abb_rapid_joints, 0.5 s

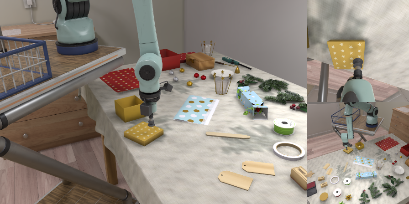R joints 110 56 5 120 -39 6 -68, 81 -500 800, 0 0 -100, 0 -100 0, 0. Camera -685 -935 1290, 80 44 -42, 47 -88 -4
MoveAbsJ [110.0,55.6,4.8,120.1,-39.1,5.9,-68.4], vmax, fine, tool0;
g_MoveTo 0.0;

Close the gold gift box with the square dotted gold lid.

MoveAbsJ [106.8,59.0,0.6,120.9,-38.5,0.4,-68.1], vmax, fine, tool0;
